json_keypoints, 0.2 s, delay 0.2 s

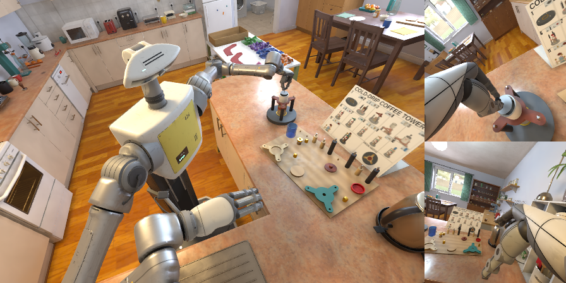R 410 -166 417, 18 61 -77, 74 43 52, 104, tips 9 -10 133, 25 112 135, 7 113 135, -11 113 131. L 356 756 230, 1 0 -100, -56 -83 -1, 2, tips 16 -36 134, 17 -59 136, 7 -48 70, -11 -46 62. Base. Camera 529 -396 927, -40 58 -71, 88 45 -13
{"right": {"points": [388.4, -239.8, 509.1, 364.7, -193.2, 384.6, 455.8, -139.6, 448.8], "thumb": [8.8, -10.0, 133.1], "index": [24.9, 112.3, 134.9], "middle": [6.5, 112.7, 135.3], "ring": [-11.4, 113.1, 131.3]}, "left": {"points": [354.9, 755.0, 350.3, 349.7, 746.6, 230.2, 361.9, 764.4, 230.4], "thumb": [16.2, -36.0, 134.1], "index": [17.4, -59.3, 136.0], "middle": [6.9, -48.3, 70.1], "ring": [-11.0, -46.2, 61.9]}, "base": [0.0, 0.0, 0.000]}

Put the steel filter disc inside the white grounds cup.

{"right": {"points": [388.0, -240.1, 509.0, 364.3, -193.3, 384.7, 455.5, -139.8, 448.9], "thumb": [8.8, -9.9, 133.1], "index": [24.9, 112.2, 134.9], "middle": [6.5, 112.7, 135.4], "ring": [-11.4, 113.0, 131.4]}, "left": {"points": [353.7, 753.0, 339.1, 350.5, 746.5, 218.9, 361.8, 763.0, 219.3], "thumb": [15.2, -43.0, 131.9], "index": [18.5, -52.3, 133.2], "middle": [6.9, -48.3, 70.0], "ring": [-11.0, -46.3, 61.9]}}
